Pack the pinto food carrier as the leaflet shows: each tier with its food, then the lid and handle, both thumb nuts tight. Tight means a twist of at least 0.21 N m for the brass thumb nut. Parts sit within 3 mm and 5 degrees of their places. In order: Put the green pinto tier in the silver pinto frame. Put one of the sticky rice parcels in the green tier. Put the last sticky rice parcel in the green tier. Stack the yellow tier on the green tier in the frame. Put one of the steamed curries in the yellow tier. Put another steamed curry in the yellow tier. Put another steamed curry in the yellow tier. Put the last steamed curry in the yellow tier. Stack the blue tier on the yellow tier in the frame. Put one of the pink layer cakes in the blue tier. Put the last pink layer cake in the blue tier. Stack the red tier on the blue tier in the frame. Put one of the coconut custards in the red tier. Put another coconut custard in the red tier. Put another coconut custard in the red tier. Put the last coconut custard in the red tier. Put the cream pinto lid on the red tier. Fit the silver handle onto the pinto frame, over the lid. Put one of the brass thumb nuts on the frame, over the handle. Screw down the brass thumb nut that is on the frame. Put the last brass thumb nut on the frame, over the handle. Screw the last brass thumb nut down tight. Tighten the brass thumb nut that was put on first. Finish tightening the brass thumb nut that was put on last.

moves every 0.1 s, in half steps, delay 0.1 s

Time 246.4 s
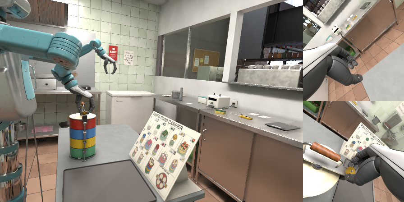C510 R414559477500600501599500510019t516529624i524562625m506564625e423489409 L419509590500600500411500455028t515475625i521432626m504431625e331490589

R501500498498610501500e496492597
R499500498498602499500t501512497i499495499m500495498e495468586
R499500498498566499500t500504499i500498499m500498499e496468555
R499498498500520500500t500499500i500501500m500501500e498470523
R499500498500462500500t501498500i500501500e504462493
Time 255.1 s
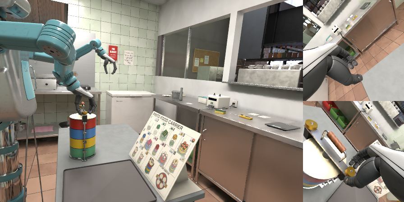C510 R415560476500600499573500568034t515522624i524571625m506571625e421483399 L419509590500600500411500455028t515475625i521432626m504431625e331490589

hold
hold
hold
R500498500t500502500i500498500m500497500
R499498498t500504500i500496500m500495500
Rm500495500
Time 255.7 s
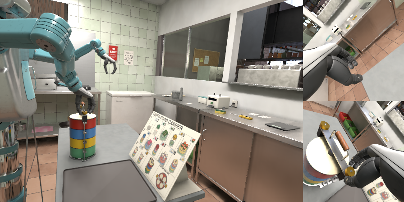C510 R415559476500600500561499580032t515523624i524570625m506570625e420480393 L419509590500600500411500455028t515475625i521432626m504431625e331490589

Rt500503500i500496500m500495500
Rt500500501i500496500m500495500
R500500500498508501500t500498500i500496500m500495500
R501500502499544502500t500498500i500496500m500495500
R499502502501584502500i500496500m500500499
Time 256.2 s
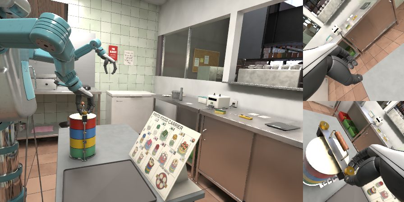C510 R415559476500600500565500576024t515524624i524564625m506563626e421481396 L419509590500600500411500455028t515475625i521432626m504431625e331490589

R498502501500606500500t500505500i500499500m500498499e519538590
R498500499499610498500t501512498i499498499m500495498
R498500499498610499500t501517496i499495498m499492497e505542600
R498500501500610500500t503516496i499494498e496542592
R499500502498610501500t505516496i499493498m499491497e494510593
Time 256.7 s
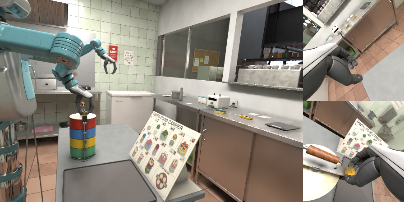C510 R414559476499600501600501491020t512527624i524562625m506562625e423492419 L419509590500600500411500455028t515475625i521432626m504431625e331490589

R499500502498604499500e495476586
R498498501498566499500m500489496e495472557
R498498501500526500500
R498500501500506500500
hold
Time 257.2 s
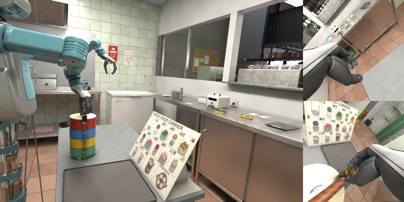C510 R414559476500600500577500436019t514528624i524561625m506563626e422488431 L419509590500600500411500455028t515475625i521432626m504431625e331490589

hold
R498500501500502500500t503511498i499496499m499491497
R498500499501496502500t501504499i500498499m500497499e500482506
R498500499501458502500t500499500i500501500m500501500e503460495
R500500500500416500500t500499500i500501500
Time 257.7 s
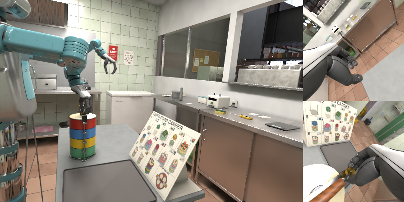C510 R414559476500600500577500437020t514528624i524562625m506563626e422487431 L419509590500600500411500455028t515475625i521432626m504431625e331490589

R500500500500394500500t499498500i500502500m500502500
R499500498500390500500t499498500i500502500m500502500
R499500498502390499500t499497500i500503500m500504500
R500500500501390502500e495486385
R500498500501390502500t500499500i500503500m500504500e484510367
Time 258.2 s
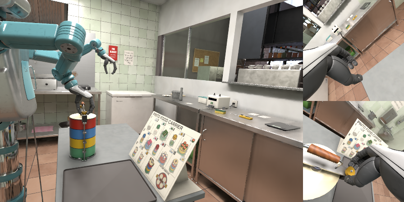C510 R414560476500600500595500531028t514524624i524566625m506567626e423477410 L419509590500600500411500455028t515475625i521432626m504431625e331490589

R501498498502390499500t501504500i500497500m500495499e474518376
R501500498502388499500t501506500i500496500m500493499
R502500499502396501500t501506500
R502498501502436501500t500505500i499501500m500500499
R502498501502486501500t500503499i499498499m500498499e498500492
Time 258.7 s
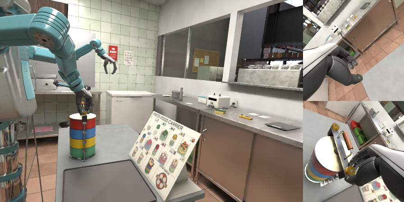C510 R414560476500600499534501594022t515527625i524565626m506564626e419474392 L419509590500600500411500455028t515475625i521432626m504431625e331490589

R500500500500542500500t501509497i499495498m500496498
R502500499500586500500t501515496i499492498m500493498
R502498501500608500500t502512497i499494499
R502498501500612500500t504513497i499494499m499492498e519548576
R502500501499612498500t504510497i499496499m499493497
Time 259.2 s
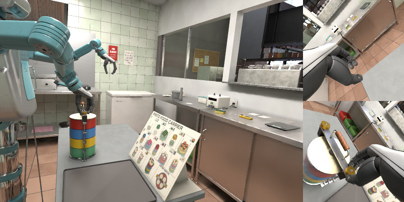C510 R414559476499600499576501565020t513529624i524563625m507565626e421486398 L419509590500600500411500455028t515475625i521432626m504431625e331490589

R502500499499612498500t505510498e514532610
R502500499499610498500t506512497i499495499
R501500502499608498500t507513497i499494498e499524600
R499500504500610500500t508515496i499493498m500495499e496494599
R500498506498604501500t510514496i498492497e496466590
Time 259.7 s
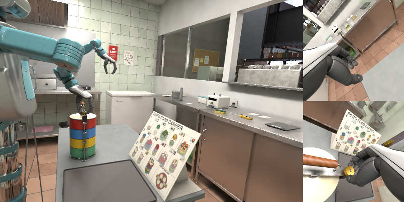C510 R414559475499600500598501480017t510530623i524564625m506561624e422493419 L419509590500600500411500455028t515475625i521432626m504431625e331490589

R502498506498566499500t511513496i498491497m500497499
R502498506499526498500t512513497e498486523
hold
Rt513510498i498489497
R501500502500500500500
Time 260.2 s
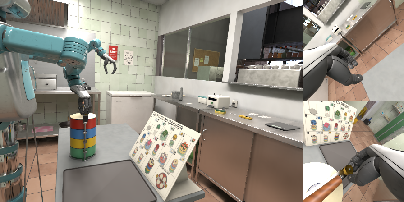C510 R414559475500600500577500436014t510533623i525564625m506559623e422489431 L419509590500600500411500455028t515475625i521432626m504431625e331490589

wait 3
Rt510509498i497490497
Rt504504499i499496499
Rt500499500i500501500m500501500
Rm500502500
Rt501498500i500502500m500503500
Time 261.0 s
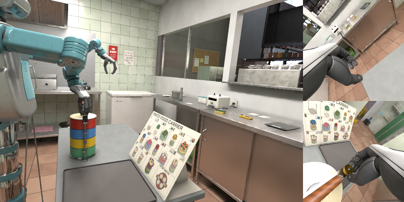C510 R413559475501600499577499436015t510532623i524565626m506558623e422489431 L419509590500600500411500455028t515475625i521432626m504431625e331490589

Rt502498500i500502500m500503500
Rt502495500i500504499m500505500
Rt504492501i500505500m500510502
Rt504492501i499503500
Rt503496501
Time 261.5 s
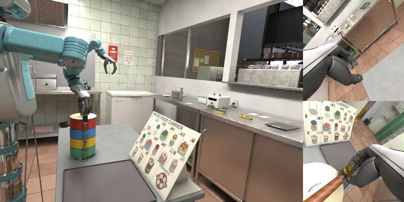C510 R414559476500600500577499436030t513525624i525571625m506568624e422488431 L419509590500600500411500455028t515475625i521432626m504431625e331490589

R500500500500496500500
R502500501501464502500
R503502503501422502500
R503502503500398500500m501500500e510462445
R502500499502390499500
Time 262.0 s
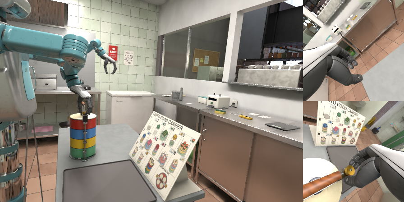C510 R414560476500600500595500468034t515522624i524571625m506571625e423484424 L419509590500600500411500455028t515475625i521432626m504431625e331490589

R500498500502390499500e503452414
R498500501501390502500e495474398
R500500500501392502500e485498380
R501500498502394499500e477512378
R502498499502426499500e480512420
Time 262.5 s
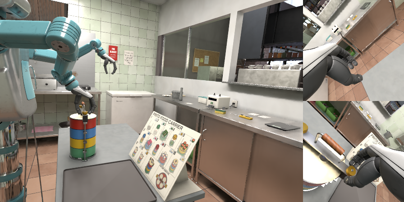C510 R414560476499600499578501563034t515522624i524571625m507571625e421479398 L419509590500600500411500455028t515475625i521432626m504431625e331490589

R502498501502470499500
hold
hold
R502500499501498502500
R504500499t500503500i500497500m500498500
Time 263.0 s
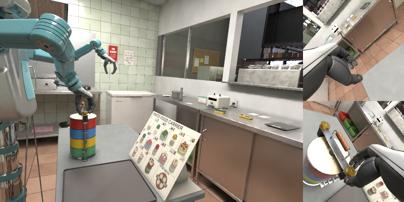C510 R414559476500600500561500579034t515522624i524571625m507571625e420480394 L419509590500600500411500455028t515475625i521432626m504431625e331490589

Rt500505500i500495500m500495500
Ri500495500
Rt500505500i500495500m500495500
Rt500504500i500495500m500495500
Rt500499500i500495500m500495500
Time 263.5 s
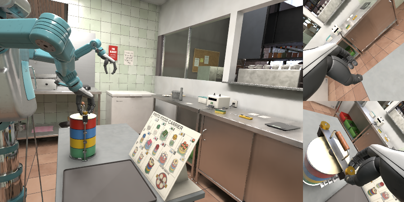C510 R415559476500600500560500580024t515527624i524566626m507566625e420480393 L419509590500600500411500455028t515475625i521432626m504431625e331490589

Rt501504499i500497499m500499499
Rt501513497i499494498m499496498
Rt502522493i498491496m499492496
Rt502524492i498489496m499491496
Ri498487496m500490496
hold
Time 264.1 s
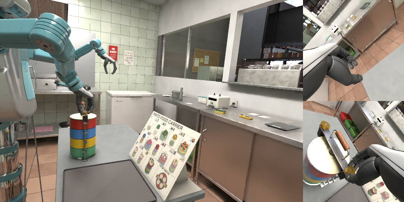C510 R415560476500600500560500580019t515530624i524564625m506563624e420480393 L419509590500600500411500455028t515475625i521432626m504431625e331490589

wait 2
R501500502500504500500
R501500502500524500500
R500500500500546500500
R500500500500558500500e511520547
R500500500499562498500t506523492i498489496
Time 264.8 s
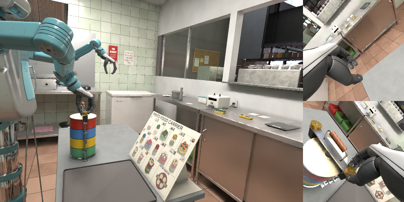C510 R415560476499600500577500564018t512530624i524563625m507563625e421482396 L419509590500600500411500455028t515475625i521432626m504431625e331490589

R500500500499562498500
R500500500500558500500t510523493
R500500500500538500500
Rt513522493i498490497m498489496
Rt514523492
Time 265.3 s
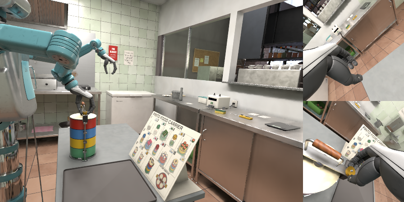C510 R415560476500600501597500525017t508531623i524562625m507564625e423488408 L419509590500600500411500455028t515475625i521432626m504431625e331490589

hold
Rt511517495i498492498m500491497
Rt503505499i499497499m501498499
Rt499499500i499500499m501502500
Rt499498500i499501499m500502500
Rt500498500i500501500m500503500
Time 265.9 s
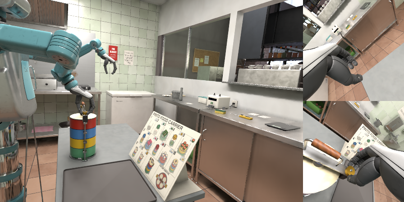C510 R415560476500600500597500525020t508529624i525564625m506564625e423488408 L419509590500600500411500455028t515475625i521432626m504431625e331490589

Rt500498500i500502500m500503500
R500500500t502494500i500505500m500506500
Rt505493500i500506500
Rt506495500i499505500
hold
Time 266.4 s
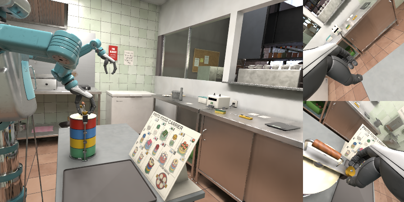C510 R415560476500600500597500525033t511522624i525569625m506571625e423488409 L419509590500600500411500455028t515475625i521432626m504431625e331490589

R500500500500496500500t503500500e501490502
R500500500500470500500
R500500500500440500500t501501501
R501500498500426500500
R501498498500422500500e484470436
